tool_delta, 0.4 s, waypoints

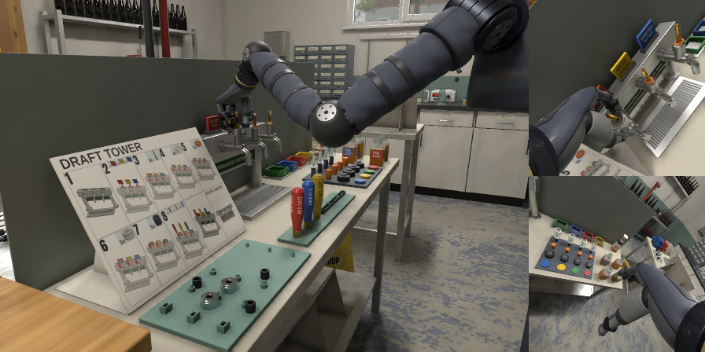R 632 7 1470, 0 100 0, -65 0 76, 96, tips 15 -12 123, 21 106 124, 4 106 125, -13 107 122, -28 104 102. L -75 166 1120, 0 100 -1, 67 -1 -74, 37, tips 15 -21 124, 24 -73 125, 6 -73 125, -10 -41 61, -22 -40 55. Base. Camera 1233, 0 26 97, 100 0 0

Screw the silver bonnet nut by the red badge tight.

R500500500 L501500500500500405487t500492500i500507500m500507500r500501504l501501504 B500500500
